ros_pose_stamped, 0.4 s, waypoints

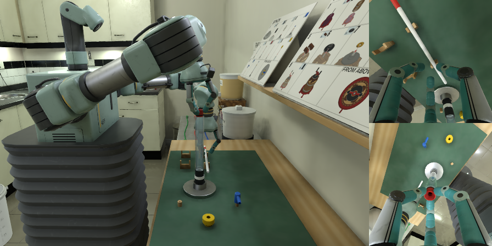R 425 -47 1152, 11 -3 -99, -99 -1 -11, 18, tips 0 -18 146, 14 8 146, -15 8 145. L 456 135 938, 0 0 -100, 100 1 0, 28, tips 0 22 147, 19 -11 146, -19 -11 146. Base. Camera 407 -809 1324, -4 96 -27, 100 3 -2
right_pose: {position: {x: 0.4245, y: -0.0469, z: 1.1524}, orientation: {x: -0.707, y: 0.705, z: -0.051, w: 0.029}}
right_gripper: {position: 0.0184}
right_thumb: {thumb_x: 0.0000, thumb_y: -0.0182, thumb_z: 0.1457}
right_index: {index_x: 0.0143, index_y: 0.0079, index_z: 0.1456}
right_middle: {middle_x: -0.0150, middle_y: 0.0084, middle_z: 0.1453}
left_pose: {position: {x: 0.4558, y: 0.1346, z: 0.9383}, orientation: {x: -0.705, y: -0.709, z: 0.002, w: 0.001}}
left_gripper: {position: 0.0282}
left_thumb: {thumb_x: 0.0000, thumb_y: 0.0223, thumb_z: 0.1468}
left_index: {index_x: 0.0189, index_y: -0.0110, index_z: 0.1461}
left_middle: {middle_x: -0.0192, middle_y: -0.0110, middle_z: 0.1464}
base: {forward: 0.0000, left: 0.0000, turn_left: 0.000}

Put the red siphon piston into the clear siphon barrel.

right_pose: {position: {x: 0.4246, y: -0.0467, z: 1.1440}, orientation: {x: -0.707, y: 0.705, z: -0.051, w: 0.029}}
right_gripper: {position: 0.0036}
right_thumb: {thumb_x: 0.0000, thumb_y: -0.0114, thumb_z: 0.1430}
right_index: {index_x: 0.0055, index_y: 0.0029, index_z: 0.1409}
right_middle: {middle_x: -0.0061, middle_y: 0.0034, middle_z: 0.1407}
left_pose: {position: {x: 0.4557, y: 0.1347, z: 0.9384}, orientation: {x: -0.705, y: -0.709, z: 0.002, w: 0.001}}
left_gripper: {position: 0.0285}
left_thumb: {thumb_x: 0.0000, thumb_y: 0.0225, thumb_z: 0.1467}
left_index: {index_x: 0.0192, index_y: -0.0112, index_z: 0.1462}
left_middle: {middle_x: -0.0194, middle_y: -0.0112, middle_z: 0.1465}
base: {forward: 0.0000, left: 0.0002, turn_left: 0.000}
